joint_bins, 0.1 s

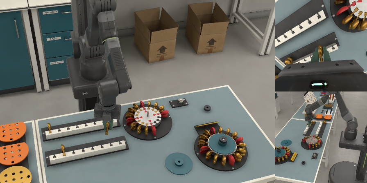R joints -5 38 88 0 54 26, 554 -26 96, 0 0 -100, 35 94 0, 14. Torso joints 484. Base. Camera 1700 -256 1313, -72 23 -65, 27 96 3

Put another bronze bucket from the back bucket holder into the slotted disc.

117 127 130 130 127 167 0 128 128 128 128
